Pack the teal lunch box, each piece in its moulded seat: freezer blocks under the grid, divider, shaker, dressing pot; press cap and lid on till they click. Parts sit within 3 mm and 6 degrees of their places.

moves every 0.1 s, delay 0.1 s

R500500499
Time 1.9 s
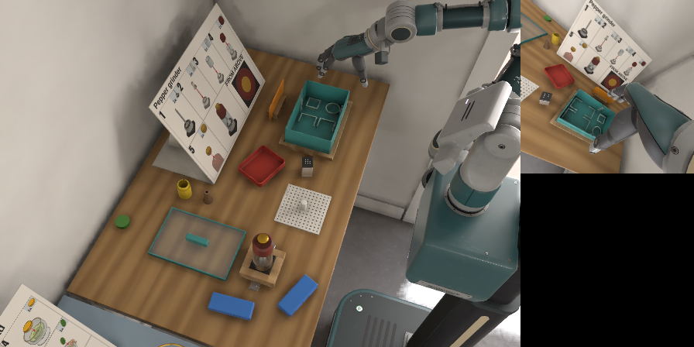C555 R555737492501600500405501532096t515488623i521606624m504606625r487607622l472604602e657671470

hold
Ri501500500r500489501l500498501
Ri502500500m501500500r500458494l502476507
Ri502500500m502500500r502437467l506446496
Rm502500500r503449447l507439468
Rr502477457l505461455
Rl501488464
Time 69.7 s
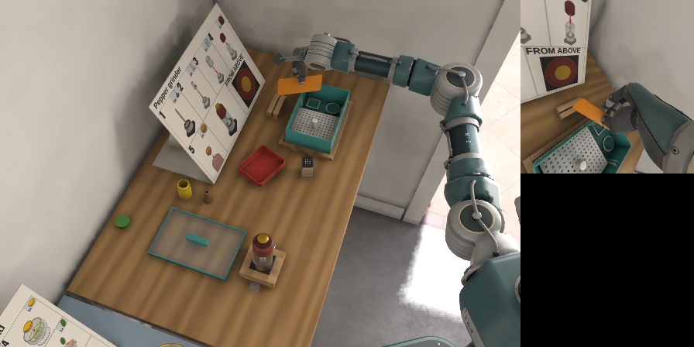C555 R533761514500600502493498600000t515541624i523553625m506553625r490543556l478542551e613708454

R534500488499530499500
R530500489499526499500
R523500491499520499500
R513500494499512500500
R506500497499506500500
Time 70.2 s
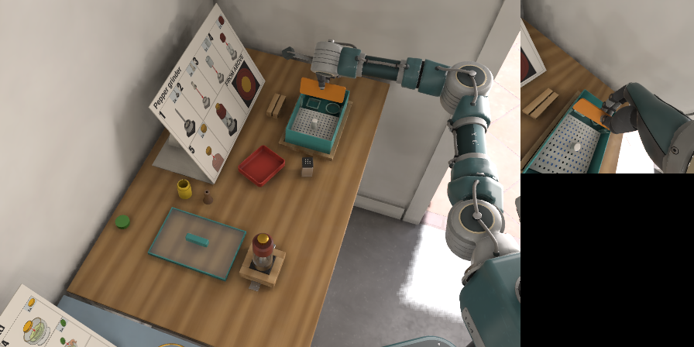C555 R547761510500600502532498595000t515541624i523553625m506553625r490543556l478542551e616707454

hold
hold
hold
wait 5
R499500500
hold
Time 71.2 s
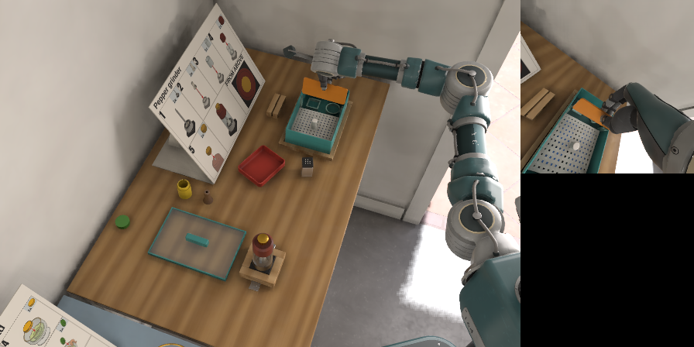C555 R547761510501600501534499594000t515541624i523553625m506553625r490543556l478542551e616707454

hold
hold
R500504501502499499500
R500508503503498498500
R499514504503499499500
R499517503502499500500
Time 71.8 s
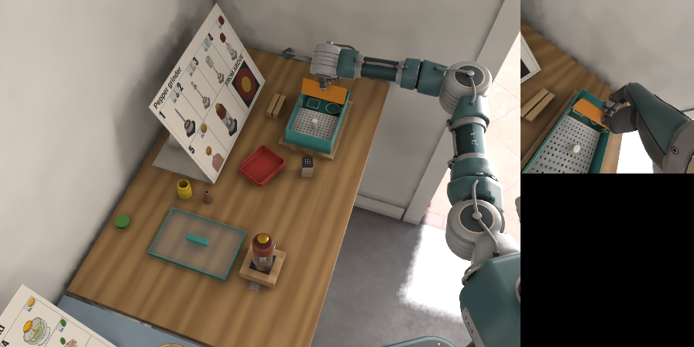C555 R547763512502600503532496595000t515541624i523553625m506553625r490543556l478542551e615707454

R500522501
R501524499501500499500
R500526499
R500525499
R500520499
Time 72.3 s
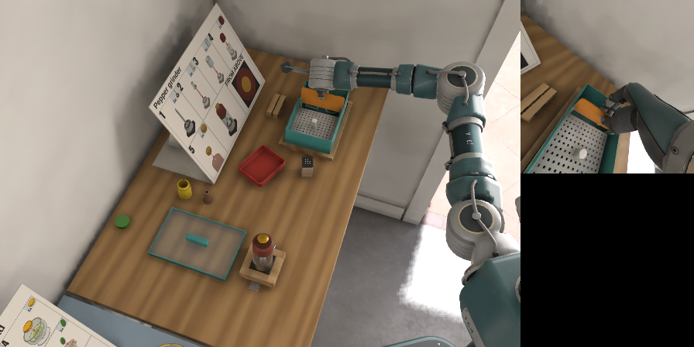C555 R547776512503600505532494595000t515541624i523553625m506553625r490543556l478542551e612708454

R500515499
R501511499
R501509499
hold
hold
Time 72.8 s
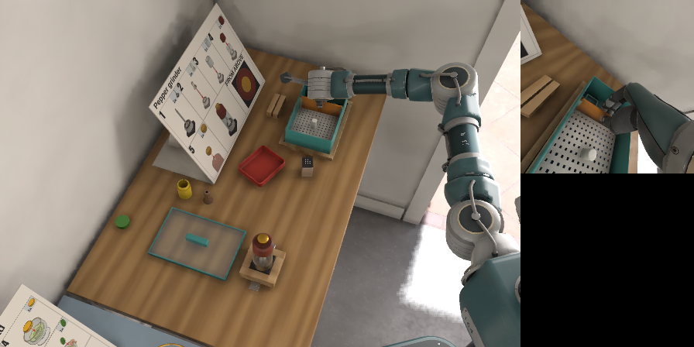C555 R547783512503600505532494595000t515541624i523553625m506553625r490543556l478542551e611709455

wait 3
Rt501510497i499496499m499494498
Rt500501500i500499500m500499500
R500500499t500499500i500501500m500501500
Rt500499500i500502500m500502500
Rt500499499i500503499m500503499
Rt500499500i500503500
Rt500499499i500501500m500502500
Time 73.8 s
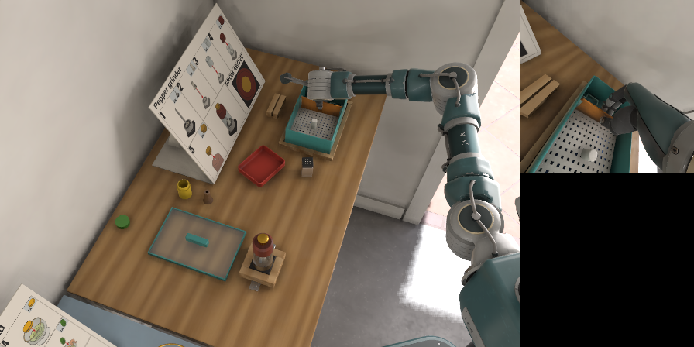C555 R547783512503600505532494595003t515538624i523556624m506556625r490543556l478542551e611709455

hold
Rt500497500i500502500m500503501r500499502l500499501
Ri500503500m500503500r500496504l501498505
Rt500497501i500503500m500503500r500499505l500499503
Rr500499503l501498506
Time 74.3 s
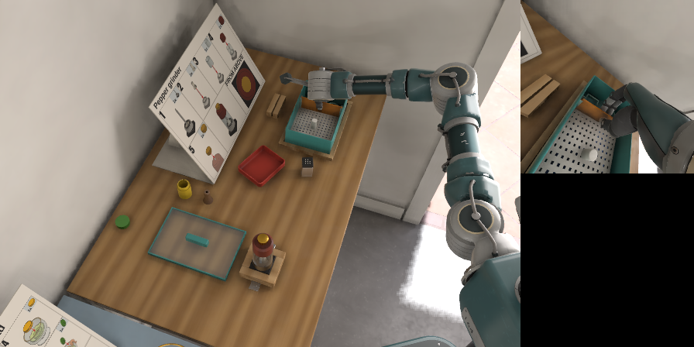C555 R547783512503600505532494595010t515535624i523559625m506560625r490540559l478540554e611709455

Rt500498500i500501500r500501504
hold
Rr500501503l500500502
Rr500500502
hold
R500493499t500493500i500507500m500507500r500499501
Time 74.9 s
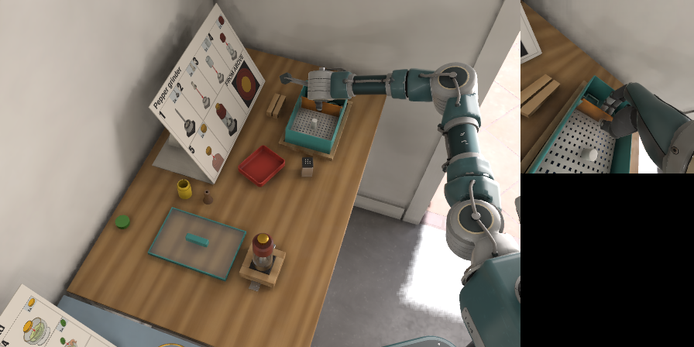C555 R547783512503600505532494595013t515533624i523560625m506561625r490541564l478539559e611709455

R500483499t500488500i500513500m500512500r500499501e503503500
R501475499t501488500i500513500m500512500
R502473499
R501479499r500500501
R500489498
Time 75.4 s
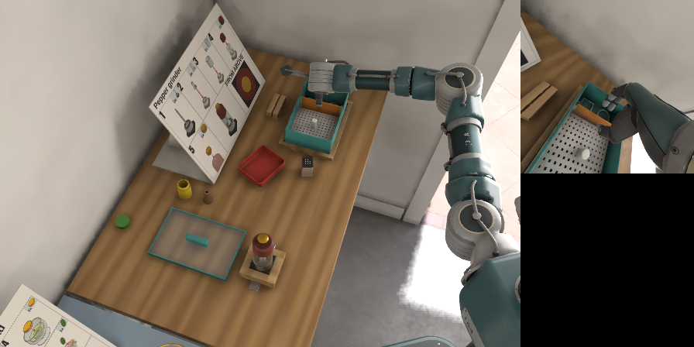C555 R547773512503600505532494595039t515520624i523574625m506574625r490540565l478539559e614708454

hold
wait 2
Rt500499501i500501501
Rt500492502i499509502m499492497
Rt500481502i496517502m499478480
Rt500476499i495525499m500471461
